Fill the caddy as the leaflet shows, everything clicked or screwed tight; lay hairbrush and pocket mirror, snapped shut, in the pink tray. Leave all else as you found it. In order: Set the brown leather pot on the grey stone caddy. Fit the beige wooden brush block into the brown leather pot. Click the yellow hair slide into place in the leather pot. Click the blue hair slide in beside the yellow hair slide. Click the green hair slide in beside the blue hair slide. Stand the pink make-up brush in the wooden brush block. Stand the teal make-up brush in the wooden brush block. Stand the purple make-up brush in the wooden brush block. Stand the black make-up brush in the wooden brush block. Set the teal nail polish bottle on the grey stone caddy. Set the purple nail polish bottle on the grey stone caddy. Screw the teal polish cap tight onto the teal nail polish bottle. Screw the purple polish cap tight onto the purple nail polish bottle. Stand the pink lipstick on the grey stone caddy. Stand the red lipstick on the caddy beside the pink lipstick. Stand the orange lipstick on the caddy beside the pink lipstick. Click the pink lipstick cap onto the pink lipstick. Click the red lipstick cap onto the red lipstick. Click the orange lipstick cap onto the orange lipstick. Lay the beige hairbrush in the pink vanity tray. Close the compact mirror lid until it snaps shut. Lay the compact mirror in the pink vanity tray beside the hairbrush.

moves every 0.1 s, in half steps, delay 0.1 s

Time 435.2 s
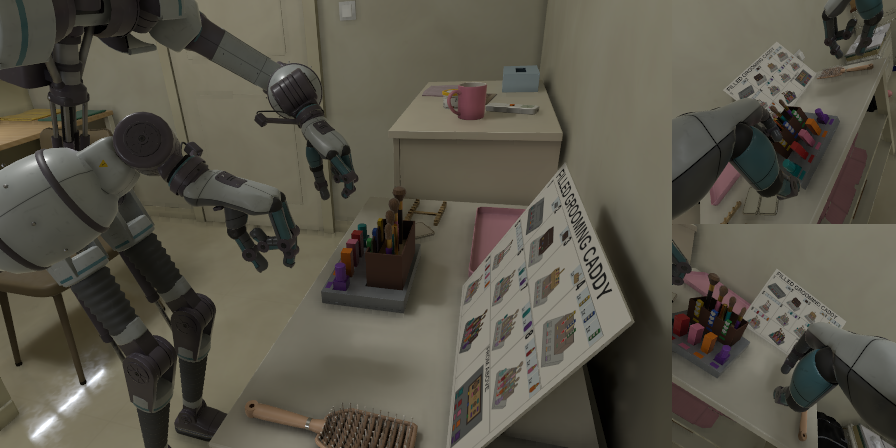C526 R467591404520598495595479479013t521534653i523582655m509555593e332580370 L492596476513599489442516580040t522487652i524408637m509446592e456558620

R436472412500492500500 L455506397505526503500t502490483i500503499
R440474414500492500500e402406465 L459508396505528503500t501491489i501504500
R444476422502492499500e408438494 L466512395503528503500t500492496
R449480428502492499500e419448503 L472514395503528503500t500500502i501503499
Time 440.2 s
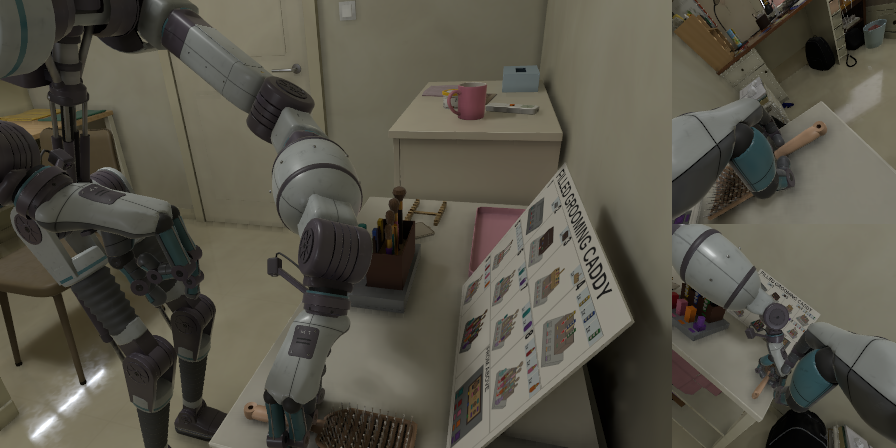C526 R442580371522597498597477490013t521534653i523582655m509555593e292544359 L479634360500600500535500594006t524462633i527424635m508446593e467552490

Lt500497498i500503498m500500498
Lt501492496i501507496m501501496
Lt502488495i502510495
Lm500500496
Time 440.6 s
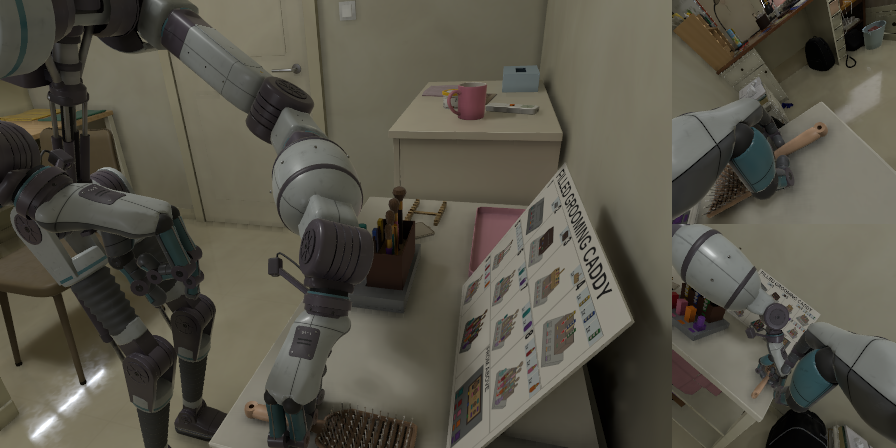C526 R443580371522597498597477490013t521534653i523582655m509555593e292544359 L479635360500600500535500594004t524461633i527426634m508446591e467552490

Lt501489496i502511496m500500496
Lm500500496
Lm500500496
Lt502489495m500500496
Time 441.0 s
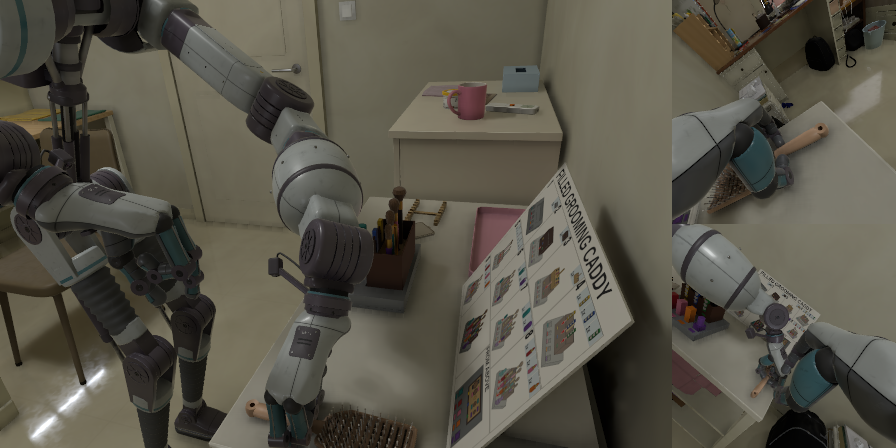C526 R443580371522597497597477490013t521534653i523582655m509555593e292544359 L479635360500600500535500594002t524460633i527427634m509447586e467552490

L501500502
L501484502m500500497
L503464503e523480515
R500500500 L508440512500494500500m500499498
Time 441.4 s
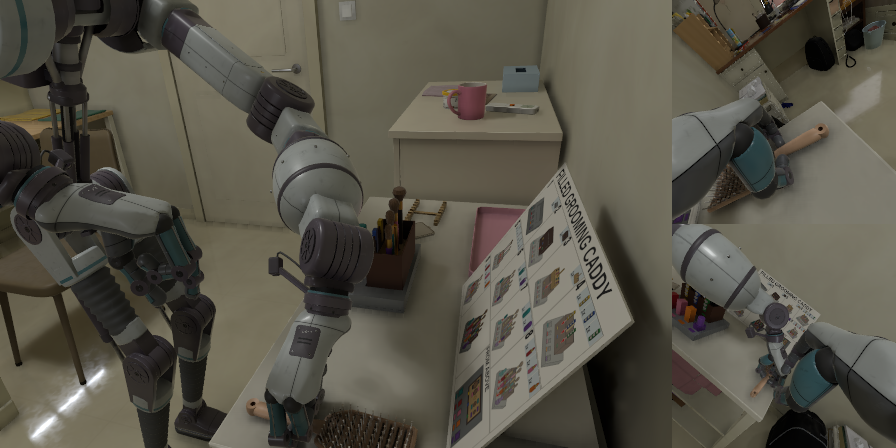C526 R443580371522597498597477490013t521534653i523582655m509555593e292544359 L479634361500600500535500594002t524459633i527427635m509446582e468552490

L516430528500490500500
L528428552500482500500m500498498
L537432568500476500500
L543436579500474500500e561468600
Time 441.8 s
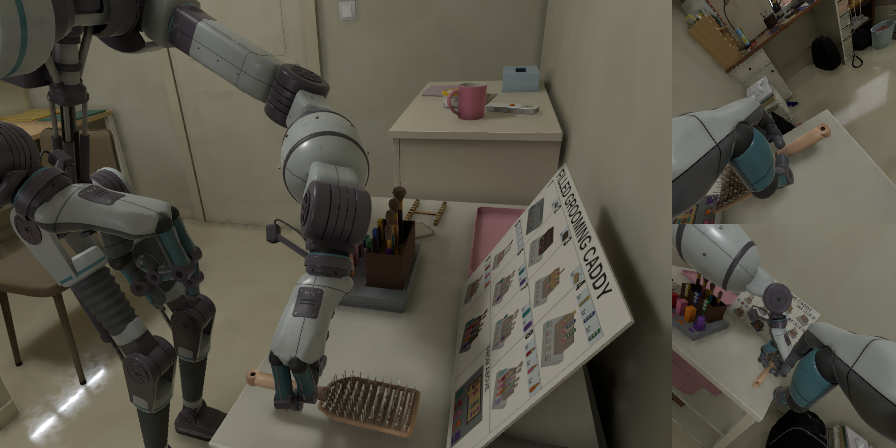C526 R442580371523597498597477490013t521534653i523582655m509555593e292544360 L483619368501600500526500597002t524459633i527428635m509445579e481545506

L544436580501472502500e554466598
L543436579501472502500t502489495i502511494e546466595
L542438580501472502500e538470591
L543438579500472500500e532470588
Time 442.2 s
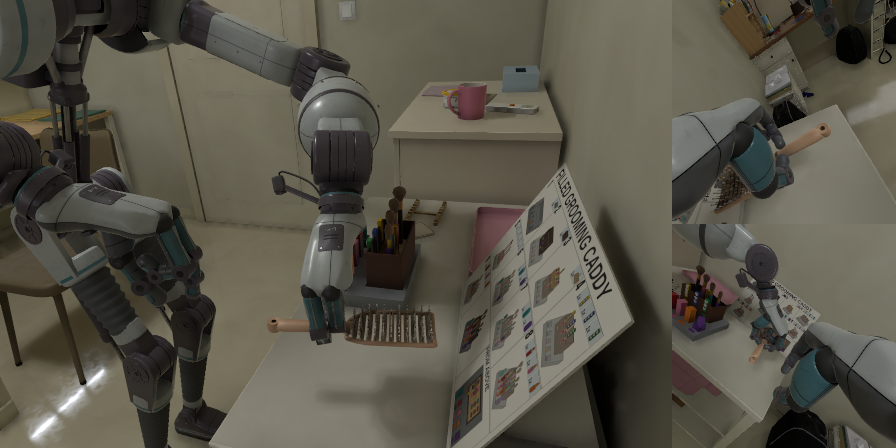C526 R443580371523597498597477490013t521534653i523582655m509555593e292544360 L491607383501600500508500600002t524459633i527428635m509444578e489540521

L544438580500472500500e527470585
L544440580501474502500e523472583
L546438579501472502500e519470578
L549444579501472502500e515472576
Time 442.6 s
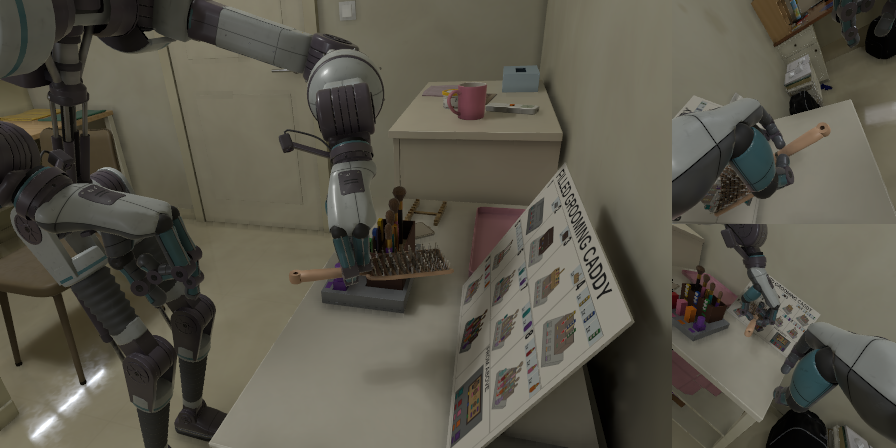C526 R443580371523597498597477490013t521534653i523582655m509555593e292544360 L500595399501600500488500599002t525459633i527428635m509444578e495534539

L554452580503470500500e511474575
L561462582503470500500e507480573
L568472581502470499500e501484570
L574484579502470499500e497488565
